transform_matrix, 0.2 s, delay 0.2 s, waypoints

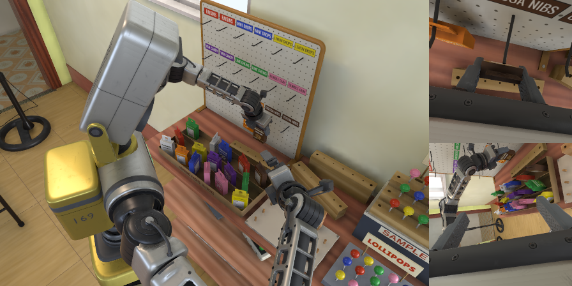R 405 -125 355, 23 85 -47, 26 -52 -81, 110. L 587 246 140, 39 17 -91, 40 -92 0, 55. Base. Camera 62 -569 1002, 26 66 -70, 92 -38 -1
right matrix: 0.938 0.261 0.229 0.405 -0.064 -0.519 0.852 -0.125 0.341 -0.814 -0.470 0.355; gripper: 0.110
left matrix: 0.832 0.395 0.389 0.587 0.358 -0.919 0.167 0.246 0.423 0.001 -0.906 0.140; gripper: 0.055
base: 0.000 0.000 0.000

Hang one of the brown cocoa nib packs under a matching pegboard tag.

right matrix: 0.940 0.258 0.225 0.405 -0.057 -0.529 0.847 -0.125 0.337 -0.808 -0.483 0.355
left matrix: 0.833 0.394 0.389 0.599 0.356 -0.919 0.168 0.253 0.424 -0.002 -0.906 0.134; gripper: 0.051
base: 0.000 0.000 -0.001
